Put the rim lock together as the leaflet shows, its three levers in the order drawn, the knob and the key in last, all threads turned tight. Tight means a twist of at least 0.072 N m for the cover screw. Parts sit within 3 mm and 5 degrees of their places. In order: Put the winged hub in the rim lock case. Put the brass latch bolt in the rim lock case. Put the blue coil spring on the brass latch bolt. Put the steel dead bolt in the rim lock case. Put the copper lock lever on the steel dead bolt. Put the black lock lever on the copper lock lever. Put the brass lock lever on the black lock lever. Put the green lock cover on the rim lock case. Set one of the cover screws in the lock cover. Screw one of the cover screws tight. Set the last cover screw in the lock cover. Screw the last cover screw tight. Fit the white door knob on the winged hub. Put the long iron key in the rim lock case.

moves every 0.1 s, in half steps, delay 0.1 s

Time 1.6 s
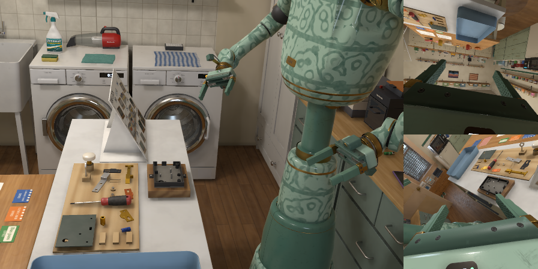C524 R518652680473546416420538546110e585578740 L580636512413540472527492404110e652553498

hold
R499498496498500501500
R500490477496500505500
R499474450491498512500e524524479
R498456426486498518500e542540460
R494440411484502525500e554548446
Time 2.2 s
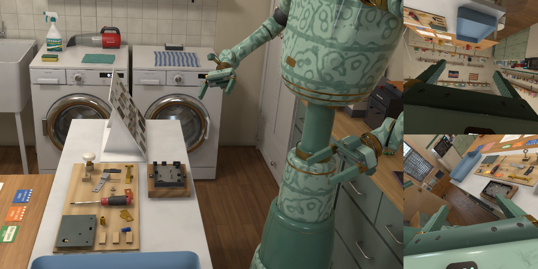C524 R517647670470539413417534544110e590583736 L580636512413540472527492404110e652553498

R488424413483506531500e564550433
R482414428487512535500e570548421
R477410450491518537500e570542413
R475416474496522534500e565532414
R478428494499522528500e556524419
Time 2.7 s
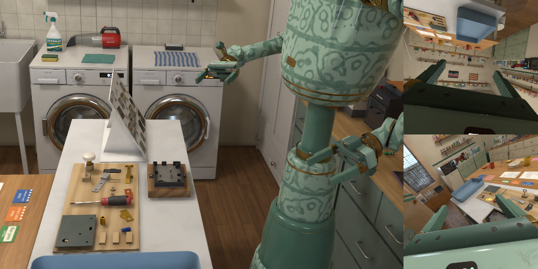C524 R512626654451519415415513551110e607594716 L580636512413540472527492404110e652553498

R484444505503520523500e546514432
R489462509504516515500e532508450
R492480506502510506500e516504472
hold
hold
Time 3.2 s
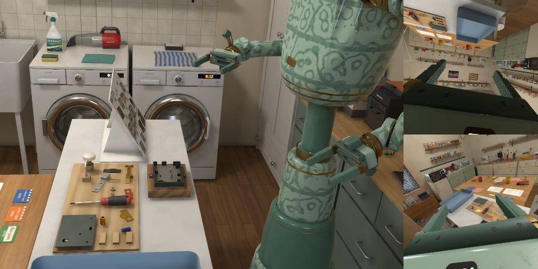C524 R510617655440515422421502561110e614596705 L580636512413540472527492404110e652553498

hold
L498498497501498502500
L489494486504490505500
L476488468509480511500
L462482448515466519500
L454474427521454527500
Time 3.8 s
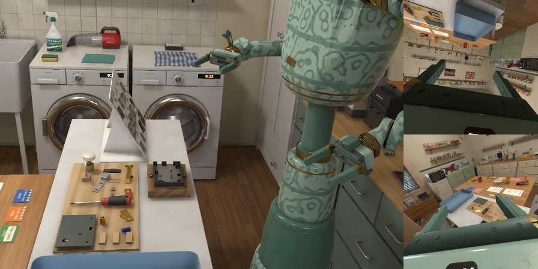C524 R510617655440515422421502561110e614596705 L576635507414536465537498407110e653555499

L452466411528444534500
L458458393534434544500
L470452379540424552500
L488450373545416561500
L508450370548410569500
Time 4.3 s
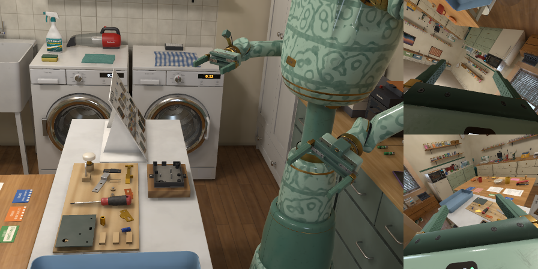C524 R510617655440515422421502561110e614596705 L566624480433523429572544447110e653563504

L535456375551406576500e505550536
L558466385552404584500e504548538
L575480401553402588500e502548539
L587494420552402591500e499548541
L593506444551402592500e499546541
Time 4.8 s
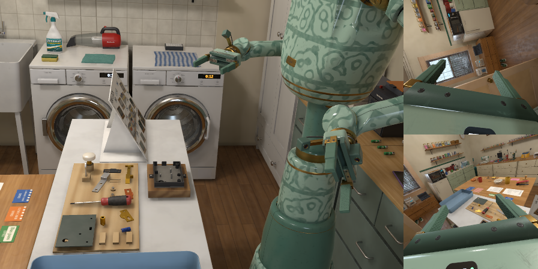C524 R510617655440515422421502561110e614596705 L578616450486536408525591532110e654575513

L593516466548404589500e496544541
L587522486545408584500e496540541
R501498502 L576524500541414579500e496536541
L564524511539422573500e497532538
L553522517534432564500e497528535
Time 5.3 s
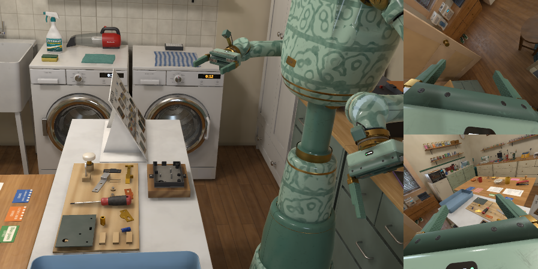C524 R510617655440515422421502561110e614596705 L601621444510577436421545542110e654585523

L543518520530440555500e496522531
L533514520525450546500e495518526
L523510517520462535500e497514520
L517506512514472525500e498510514
L510504507508484514500
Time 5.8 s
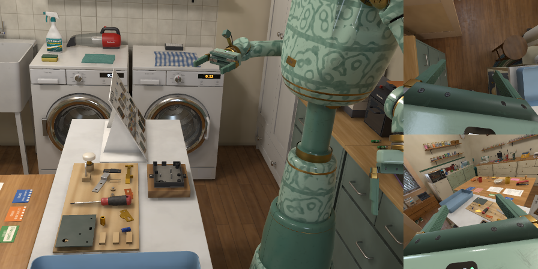C524 R510617655440515421421502561110e614596705 L609625448499590456401504511110e653590530

hold
hold
hold
R500502500 L500500500
R500508500e497504510 L500506500e497510502
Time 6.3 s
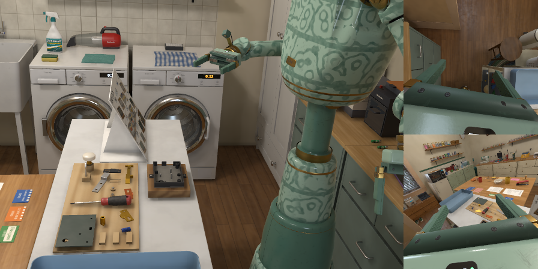C524 R510617655440515422421502561110e614596705 L610625449497591458400500506110e653590530

R500518500e497512520 L500518500e495522504
R500528500e497522522 L501528502e495534504
R500536500e497532520 L501536502e497542502
R500544500e496536518 L500544500e495546504
R501552502e495538514 L500552500e494548505
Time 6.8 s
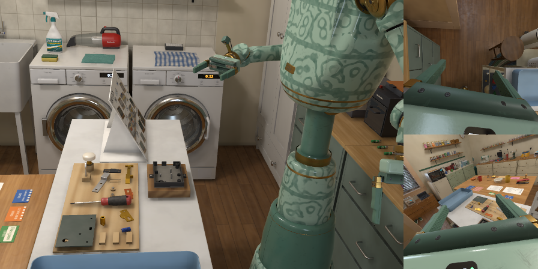C524 R510625655440515422421502561110e613603710 L610633449497591458400500507110e652599531

R501552502e496538511 L498550501e495546504
R500544500e497538510 L498544501e497544502
R500540500e497538510 L500540500e497544502
R500542500e498538507 L500542500e497544502
R500540500e498538507 L500540500e496544501
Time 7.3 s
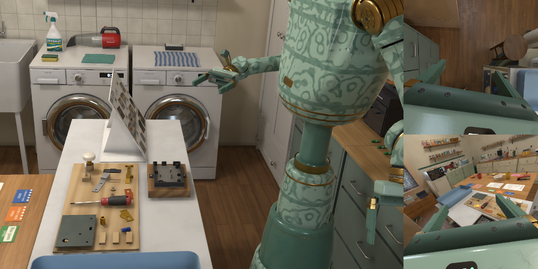C524 R510639655440515422421502561110e612613712 L610647449497591458400500507110e651611532

R500540500e498538507 L500540500e496544501
R500540500e498538507 L500540500e498544501
R500542500e498540507 L500542500e498544501
R500540500e498540507 L500540500e498544501
R500542500e498540507 L500542500e497544502
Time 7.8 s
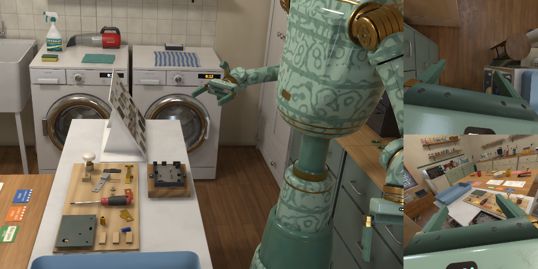C524 R510649655440515422421502561110e611623714 L610657449497591458400500507110e650622532

R500540500e498538507 L500540500e497544502
R500542500e498538507 L500542500e497544502
R500542500e498538504 L500542500e497544502
R500542500e498538504 L500542500e497544502
R500540500e499538506 L500540500e496544501
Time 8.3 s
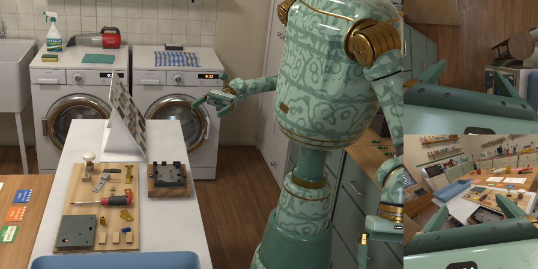C524 R510660655440515422421502561110e611633716 L610668449497591458400500506110e649634533

R500540500e498538507 L500540500e496544501
R500542500e498538507 L500540500e497544502
R500542500e498538507 L500540500e497544502
R500540500e499538506 L498540501e497544502
R500538500e498536507 L498540501e496544501
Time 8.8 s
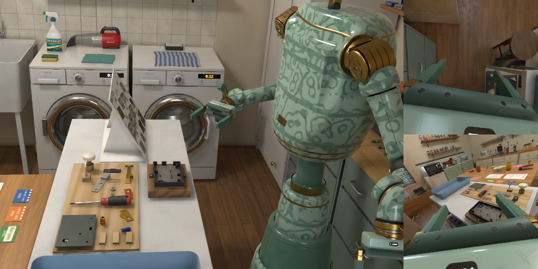C524 R510672655440515422421502561110e610644717 L610680449497591458400500507110e648645533

R501532502e497534510 L500534500e496544501
R501524502e499528511 L500522500e494538499
R500512500e497514510 L501512502e494524502
Re496502505
hold
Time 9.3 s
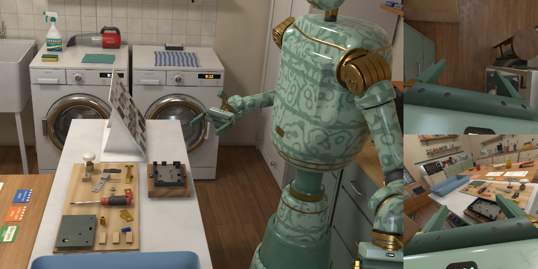C524 R510676655440515422421502561110e610649720 L610684449497591458400500507110e647653533

hold
hold
hold
B500500498
B502499492
B504497483
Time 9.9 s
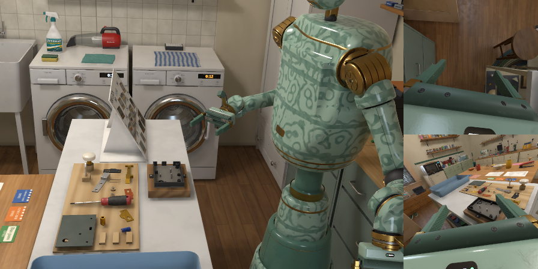C524 R510676655439515422421502562110e610649720 L609684449497591458400500507110e645653533

B506495473
L497498500 B508493464
B511491455
B512489446
B514488439
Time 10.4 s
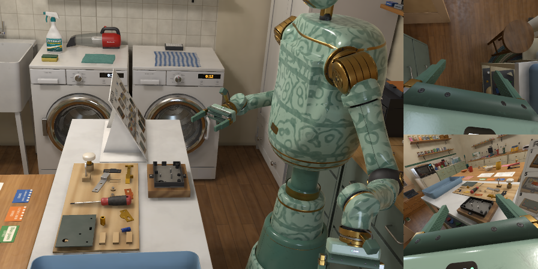C524 R510676670430515430430502571110e618649721 L582684452492591459402500519110e626653531

B515487432
B516486427
B517485423
B518484419
B518484417
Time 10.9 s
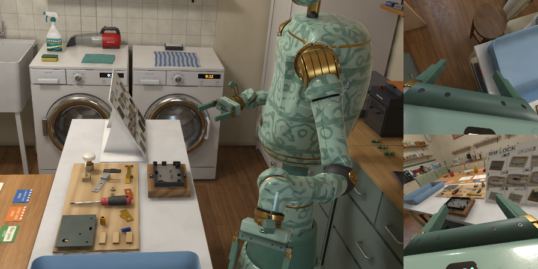C524 R515676699414515451450502587110e633649720 L529684470482591462410500544110e590653535

B518484417
B519483417
B518484419
B517485421
B517485425
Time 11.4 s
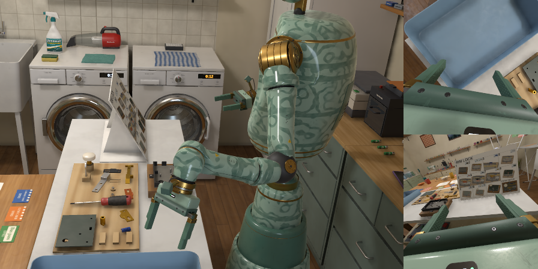C524 R530676730404515478479502598110e650649715 L475684508471591469428500569110e554653551

B516486430
B514488437
B513489444
B511491452
B509492460
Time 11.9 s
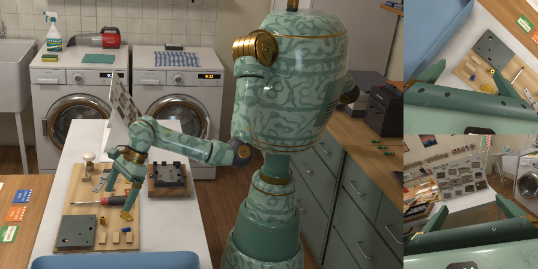C524 R548676750401515502502502600110e660649708 L442684547465591477446500584110e530653569

B507494470
B505496479
B502498489
hold
L502500499
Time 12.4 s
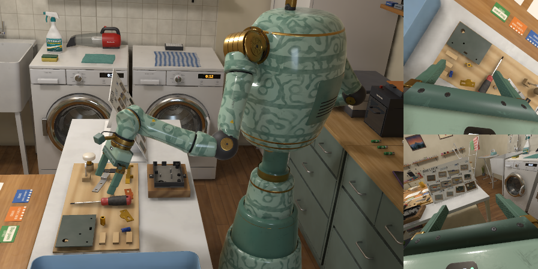C524 R555676756402515510510502599110e663649705 L433684562463591480453500588110e524653576

hold
hold
hold
hold
L500528500500498503460
